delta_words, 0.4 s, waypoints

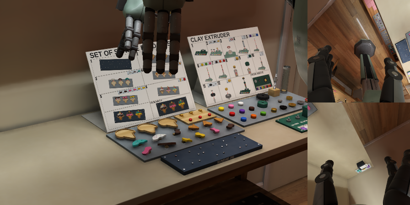R -59 357 1281, -25 92 -30, 26 -23 -94, 126, tips 0 -76 145, 23 103 129, 0 74 147, -23 103 129. L 24 258 933, 0 100 0, 4 0 100, 126, tips 0 76 145, 23 -74 147, 0 -74 147, -23 -74 147. Base. Camera 765, 1 36 93, 100 -4 0

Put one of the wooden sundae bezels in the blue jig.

R left 58 down 49 away 22 tipnear 6 cw 4 tipleft 13t500500500i500500500r500500500 L right 0 tipaway 0 B500500500
